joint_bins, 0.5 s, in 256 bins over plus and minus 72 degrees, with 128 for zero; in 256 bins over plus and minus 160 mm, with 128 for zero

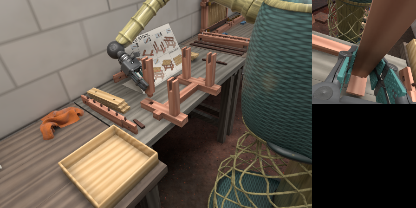R joints 113 22 45 93 -14 -83 -128, 616 -21 939, -78 25 -57, 30 95 0, 36. Torso joints 620. Base. Camera 199 738 1438, 37 -72 -59, -92 -38 -10

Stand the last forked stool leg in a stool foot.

123 127 128 125 131 127 127 58 128 128 128 128
